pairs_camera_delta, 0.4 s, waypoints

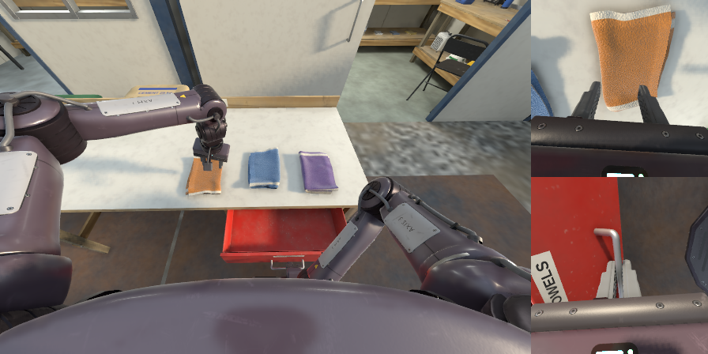R 93 342 673, 1 -8 100, 1 100 8, 8. L -203 -51 677, -25 40 88, -96 -19 -19, 50. Base. Head 0 54. Camera 1449, 0 -58 -82

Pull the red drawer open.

R: position x=-3 y=+15 z=-10 rotation rx=-0.8 ry=-0.5 rz=+0.4 grip=-8 | L: position x=+0 y=+0 z=-1 | base forward=+0 left=+0 turn_left=+0.0
